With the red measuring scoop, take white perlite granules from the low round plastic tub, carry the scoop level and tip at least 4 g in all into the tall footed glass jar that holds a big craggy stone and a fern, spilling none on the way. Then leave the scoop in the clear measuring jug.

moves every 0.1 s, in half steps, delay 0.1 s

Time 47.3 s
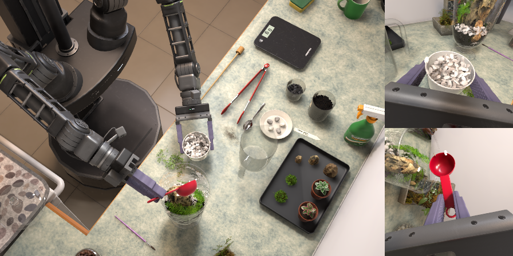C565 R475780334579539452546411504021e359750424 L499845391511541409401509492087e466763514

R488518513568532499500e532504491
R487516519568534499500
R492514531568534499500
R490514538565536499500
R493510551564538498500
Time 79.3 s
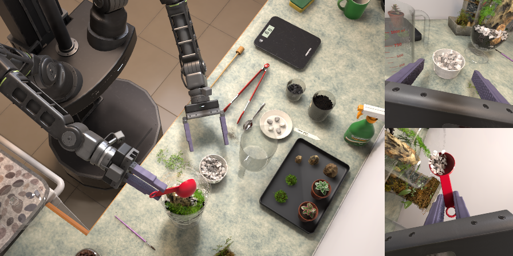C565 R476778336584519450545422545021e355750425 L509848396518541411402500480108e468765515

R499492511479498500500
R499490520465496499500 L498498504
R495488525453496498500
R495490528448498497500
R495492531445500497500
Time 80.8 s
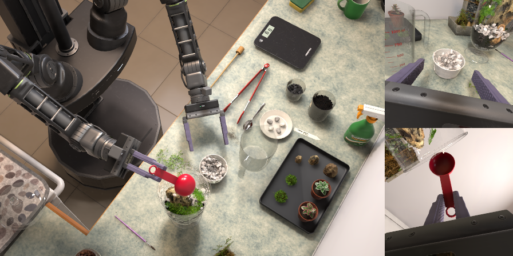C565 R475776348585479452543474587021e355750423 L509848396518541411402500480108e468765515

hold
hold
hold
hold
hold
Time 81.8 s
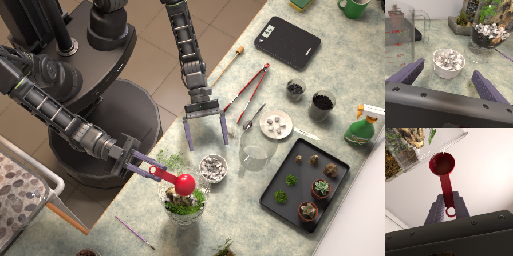C565 R475776348585479452543474587021e355750423 L509848396518541411402500480108e468765515

hold
hold
hold
hold
hold
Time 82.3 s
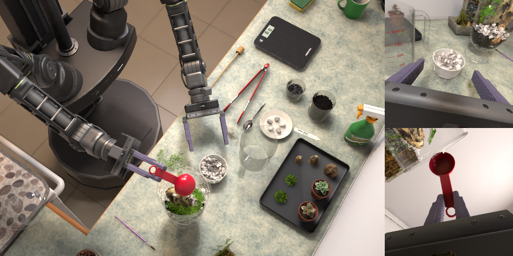C565 R475776348585479452543474587021e355750423 L509848396518541411402500480108e468765515

hold
hold
hold
hold
hold
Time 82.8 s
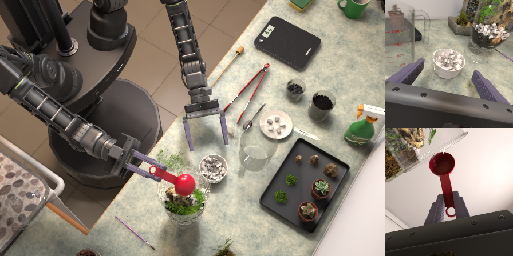C565 R475776348585479452543474587021e355750423 L509848396518541411402500480108e468765515

hold
hold
hold
hold
hold
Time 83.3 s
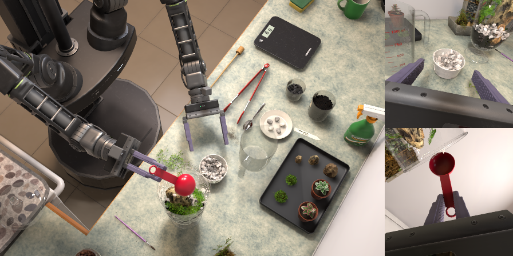C565 R475776348585479452543474587021e355750423 L509848396518541411402500480108e468765515

hold
hold
hold
hold
hold
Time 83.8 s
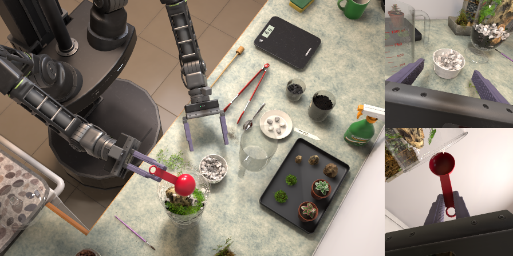C565 R475776348585479452543474587021e355750423 L509848396518541411402500480108e468765515

hold
hold
hold
hold
hold
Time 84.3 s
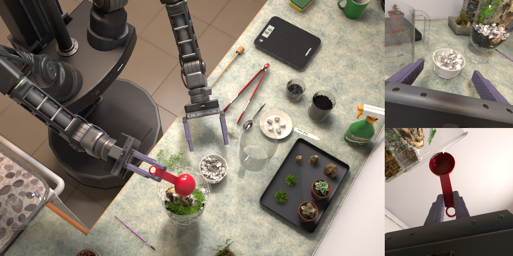C565 R475776348585479452543474587021e355750423 L509848396518541411402500480108e468765515

hold
hold
hold
hold
hold
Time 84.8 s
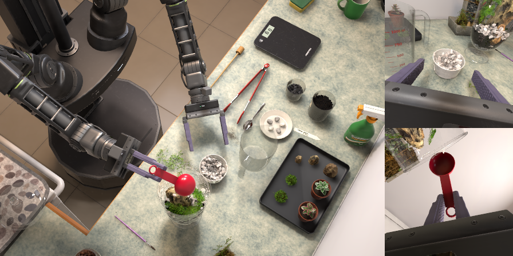C565 R475776348585479452543474587021e355750423 L509848396518541411402500480108e468765515

hold
hold
hold
hold
hold
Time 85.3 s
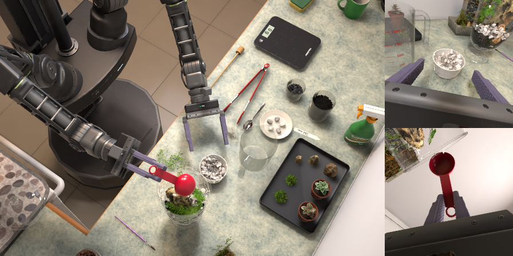C565 R475776348585479452543474587021e355750423 L509848396518541411402500480108e468765515

hold
hold
hold
hold
hold
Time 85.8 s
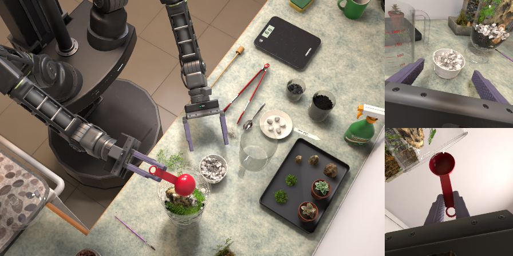C565 R475776348585479452543474587021e355750423 L509848396518541411402500480108e468765515

hold
hold
hold
hold
hold
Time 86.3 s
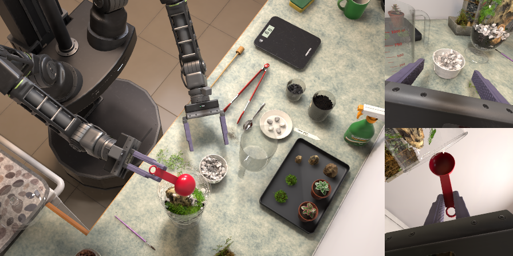C565 R475776348585479452543474587021e355750423 L509848396518541411402500480108e468765515

hold
hold
hold
R500498503
hold
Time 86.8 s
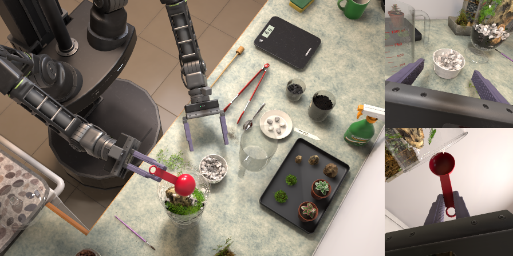C565 R475776348585479452543474587021e355750423 L509848396518541411402500480108e468765515

hold
R498498504e507496505
Re508496506
hold
hold
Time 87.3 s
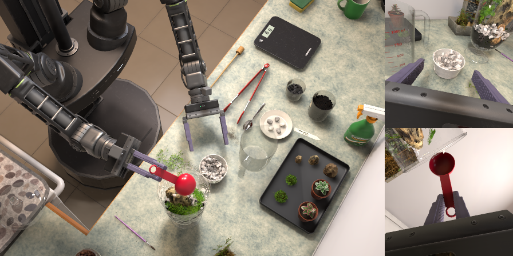C565 R475776348585479452543474587021e356750424 L509848396518541410402500480108e468765515

Re505498503
hold
hold
hold
R498498501498500501500e508498503
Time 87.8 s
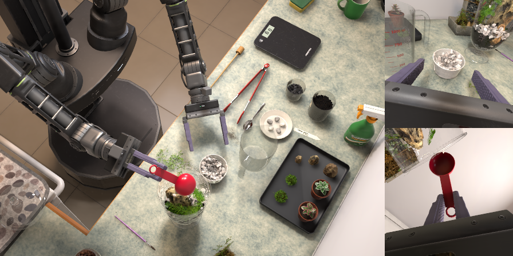C565 R475776348585479452543474587021e357750425 L509848396518541411402499480108e468765515

R500498503e510496505
Re508498506
hold
hold
hold
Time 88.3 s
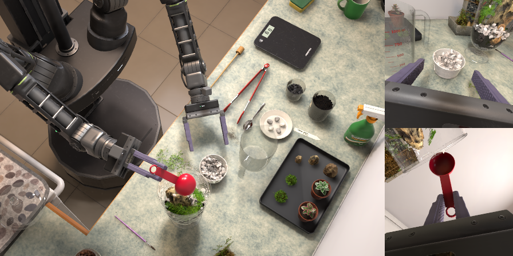C565 R475776348585480452543475587021e358749426 L509848396518541410402499480108e468765515

Re510496505
hold
hold
Re512496508
hold
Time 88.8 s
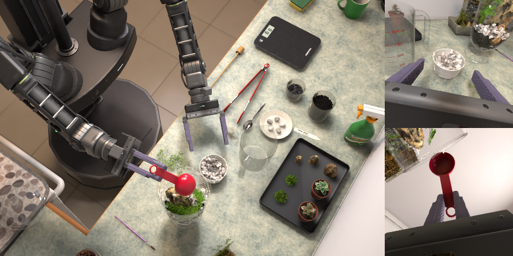C565 R475776348585480452543475587021e359749426 L509848396518541410402500480108e468765515

Re515496511
Re516496513
Re522494516
Re525492520
R500494503e525492523 L498496504
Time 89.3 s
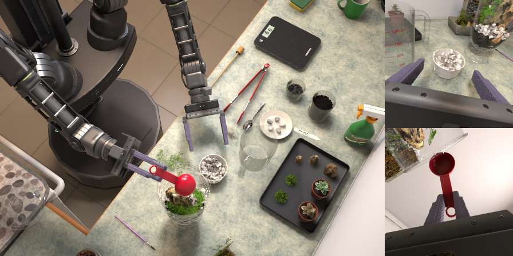C565 R475776348585480452543475587021e362747429 L509848396518541411402500480108e468765515

R504488502501502504500e502496511 L496488514
R510482502502502511500e472502495 L495478528
R516476500504500520500 L496466548503496500500
R525474502505500527500 L499462567506494500500
R538476510506498532500 L509464582510492502500
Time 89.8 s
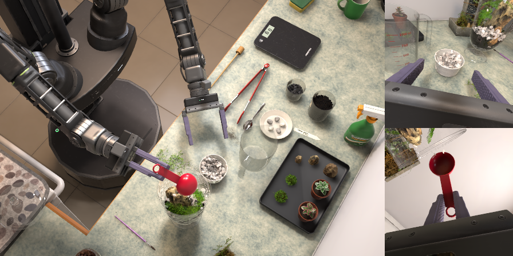C565 R478773348586488451546477586021e358747430 L509844402519542411402500478108e466761520

R548476522506496532500 L520472591512488505500
R552482529502498527500 L525480587512486505500
R551490532501498523500 L524484577514486504500
R545496530502496517500 L521488564512488505500
R530498522502498511500 L512492545508492503500
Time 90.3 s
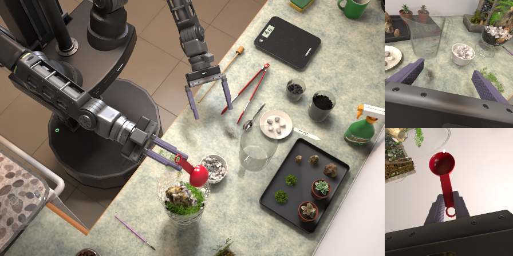C565 R491768353587513453548486586021e363746432 L514837424527551419405500468108e458753538

R520496517502498506500 L506494529507494502500
R517496517501496504500e521500509 L507494523506496500500
R519498516500496506500e530494522 L507496523504496502500e498496501
R521498519501496507500e536496532 L505496525504496502500e485500505
R517498517501498507500e537502534 L505498525504496502500
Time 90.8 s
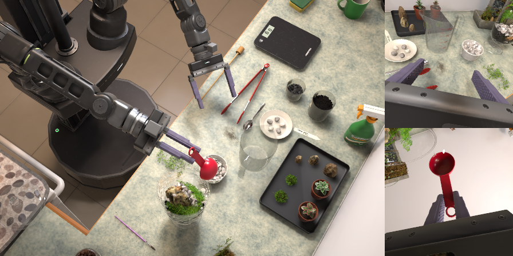C565 R498768357587519455547489587021e368745433 L517835433531556423407500462108e454750543

R517498517501498507500e538500536 L503496521504496502500
R523500520501498507500e548498540 L505494525504494502500
R546504535502496511500e578506560 L508494530505494503500
R568508552503494519500e604520572 L509494535507494502500
R579520558503494521500e607532561 L507496523
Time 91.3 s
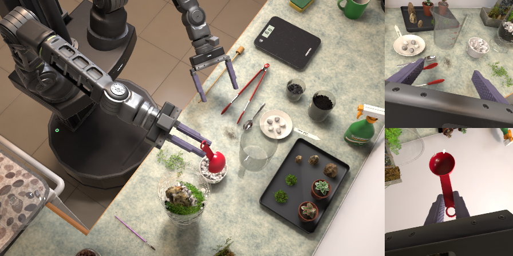C565 R506769363587527458545491589021e382746445 L519834440533560427409500458108e450749545

R577532555504494520500e595538540
R573540551504492517500e585542522 L498500501
R573542554504490517500
R573542554506490519500
R571544552507492518500
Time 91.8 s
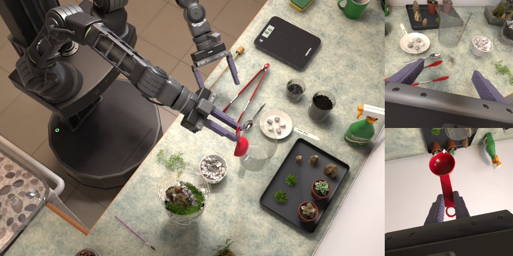C565 R529778377582545466540496592021e408757455 L521833443534562429410500456108e448749546

R566546549505494515500
R558546545503494513500
R544544536502494509500
R531540526503496503500
R517530517501498502500
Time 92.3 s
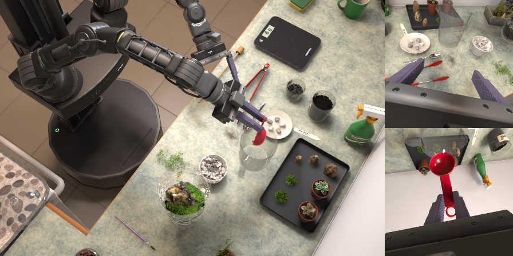C565 R546791390577558472535498594021e423771451 L521833443534561429410500456108e448749546

R508520509
R501510504
hold
hold
hold
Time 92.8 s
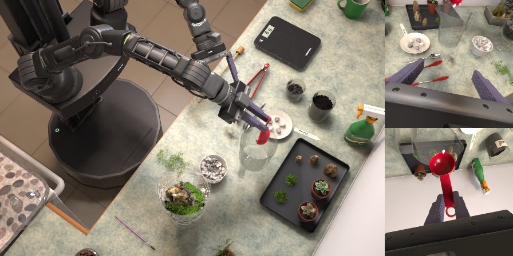C565 R550796392576559473534498594021e425774452 L521833443534561429410500457108e448749546

hold
hold
R496498498 L496498498
R495498497 L495498497
R495498497
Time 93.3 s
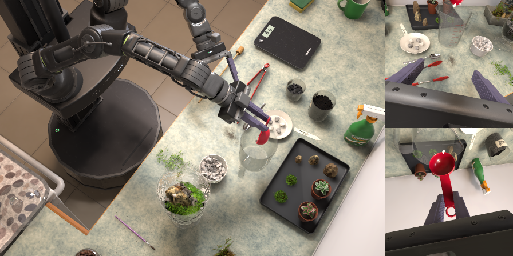C565 R549796392576559473534498594021e425774452 L520833443534561429410500457108e448749546

hold
hold
hold
hold
hold
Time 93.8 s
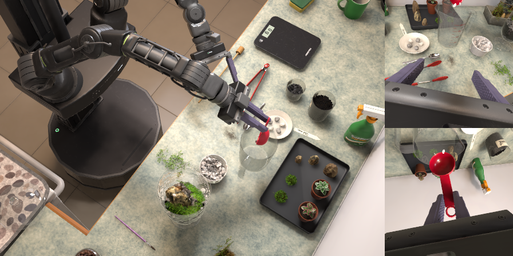C565 R549796392576559473534498594021e425773451 L520833442534562429410500457108e448749546

hold
hold
hold
hold
hold
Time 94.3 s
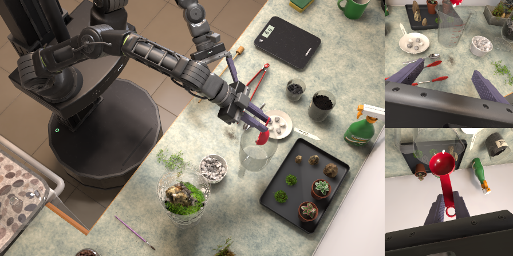C565 R549796392576559473534498594021e425773451 L520833442534562429410500457108e448749546

hold
hold
hold
hold
hold
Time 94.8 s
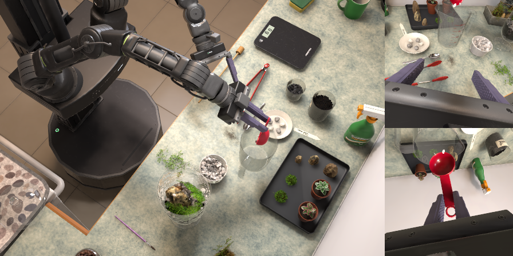C565 R549796392576559473534498594021e425773451 L520833442534561429410500457108e448749546

hold
hold
hold
hold
hold
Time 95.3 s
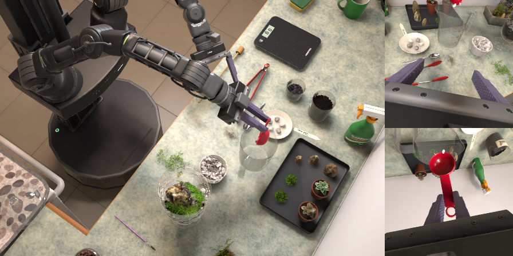C565 R549796392576559473534498594021e425773451 L520833442534561429410500457108e448749546

hold
hold
hold
hold
hold
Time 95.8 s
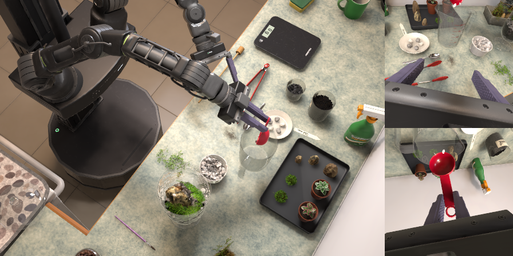C565 R549796392576559473534498594021e425773451 L520833442534561429410500457108e448749546

hold
hold
hold
hold
hold
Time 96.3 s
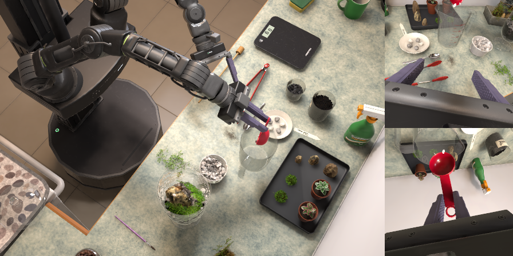C565 R549796392576559473534498594021e425773451 L520833442534561429410500457108e448749546

hold
hold
hold
hold
hold
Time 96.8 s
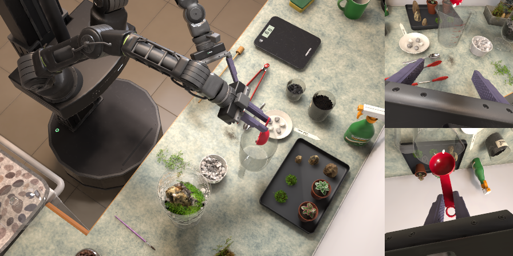C565 R549796392576559473534498594021e425773451 L520833442534561429410500457108e448749546

hold
hold
hold
hold
hold
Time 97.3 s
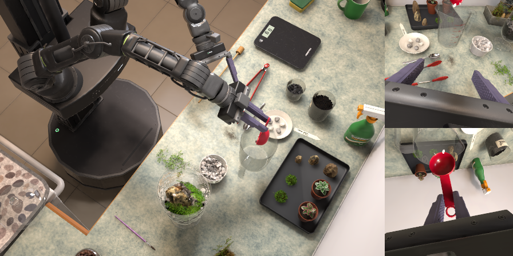C565 R549796392576559473534498594021e425773451 L520833442534561429410500457108e448749546

hold
hold
hold
hold
hold
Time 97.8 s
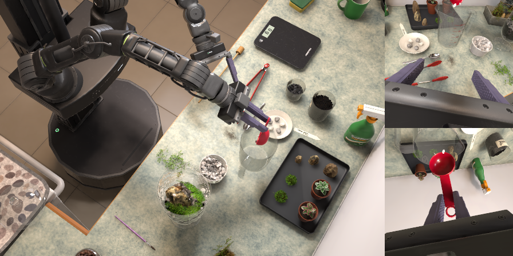C565 R549796392576559473534498594021e425773451 L520833442534561429410500457108e448749546

hold
hold
hold
hold
hold
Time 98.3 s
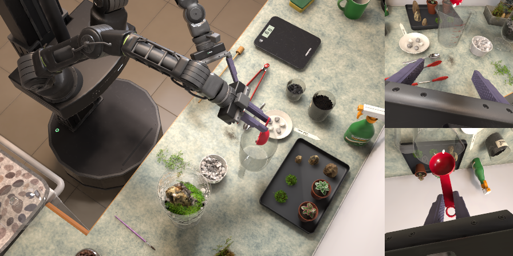C565 R549796392576559473534498594021e425773451 L520833442534561429410500457108e448749546

hold
hold
hold
hold
hold
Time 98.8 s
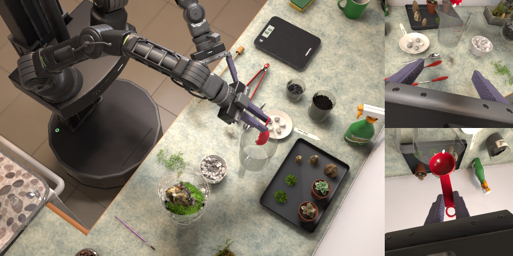C565 R549796392576559473534498594021e425773451 L520833442534561429410500457108e448749546

hold
hold
hold
hold
hold
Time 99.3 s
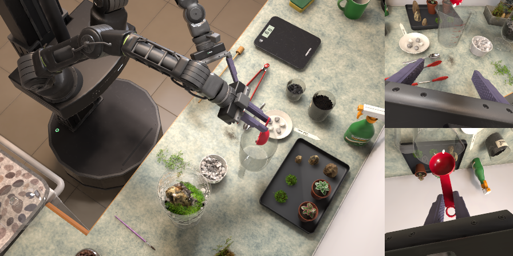C565 R549796392576559473534498594021e425773451 L520833442534561429410500457108e448749546

hold
R499508498501500502500
R499520498503500503500
R502536496502500506500
R503546497502500506500e519524494
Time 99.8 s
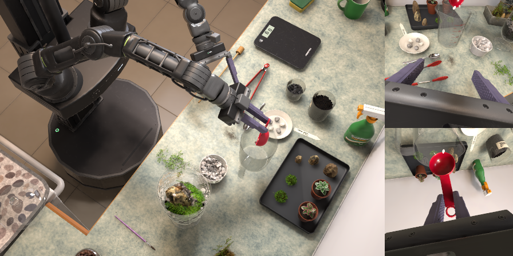C565 R549799392575560474535497594021e426774451 L520833442534561429410500457108e448749546

R506554498502500506500
R505556496502500509500
R505558496502500509500
R503558497504498507500
R503558497504498507500
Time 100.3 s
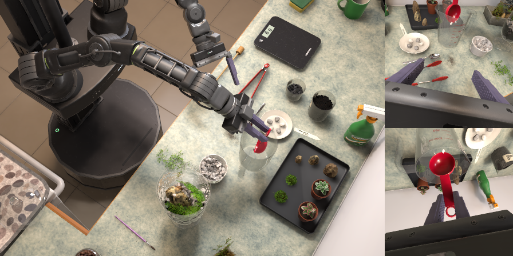C565 R552816391570567476535498594021e431782448 L520833442534561429410500457108e448749546

R503556497502500509500
R503554500501500507500
R502546499501500504500
R499536498503500503500
R497528500
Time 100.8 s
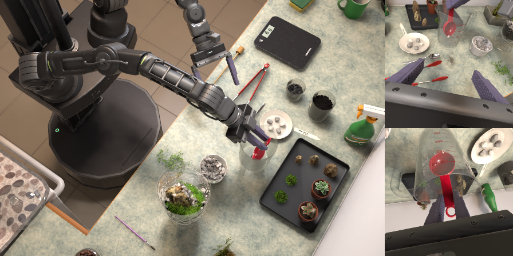C565 R553829390566571477534498594021e433788445 L520833442534562429410500457108e448749546

R497522500
R498516501
R497510500
R497506500
R497502500
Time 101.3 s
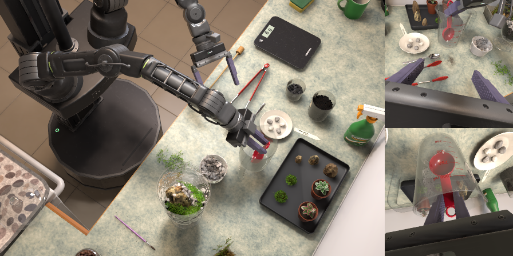C565 R553835390566572478534497594021e434790446 L520833442534561429410500457108e448749546

hold
hold
hold
R497498500500500500513
hold
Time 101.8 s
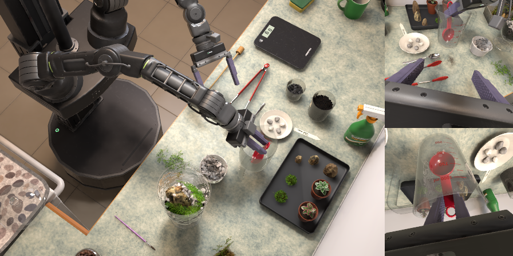C565 R554836390566572478534497594021e434790446 L520833442534561429410500457108e448749546

hold
hold
hold
hold
hold
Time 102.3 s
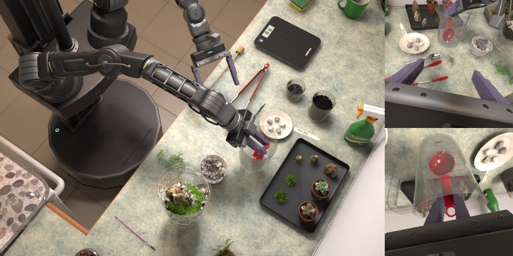C565 R554836390566572478534497594021e434790445 L520833442534561429410500457108e448749546

hold
hold
R493492501
R491484502
R490474503
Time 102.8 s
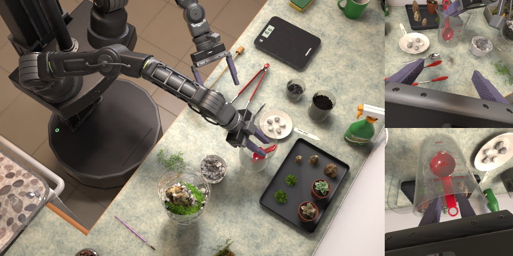C565 R553835390566572478534497594034e434789446 L520833442534562429410500457108e448749546

R487466503e497492508
R483458504
R481452506500500500506
R477444507
R472438508500500500513
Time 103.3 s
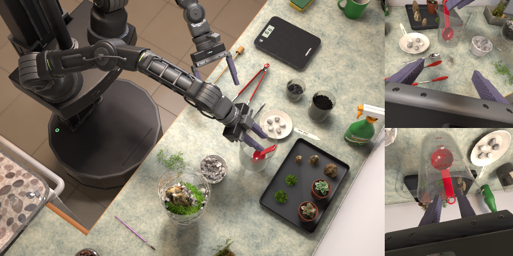C565 R550826391566572478534497594034e432785448 L520833442534561429410500457108e448749546

R467432510
R461430513500500500520
R452436515
R442446518498502501513
R433462521e455450546
